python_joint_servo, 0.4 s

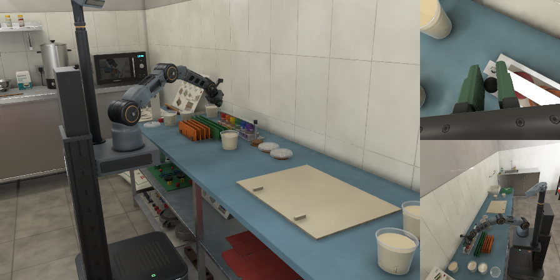R joints -25 56 59 25 21 148, 712 337 943, 58 44 -69, 61 -80 0, 19. Torso joints 467. Base. Camera -273 -1642 1390, 40 87 -30, 90 -43 -4
arm.servo_j([-0.438, 0.969, 1.027, 0.430, 0.373, 2.588])
arm.gripper.move(0.019)
torso.move(0.467)
base.move(0.000, 0.000, 0.000)

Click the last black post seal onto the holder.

arm.servo_j([-0.440, 0.987, 1.000, 0.418, 0.382, 2.601])
arm.gripper.move(0.000)
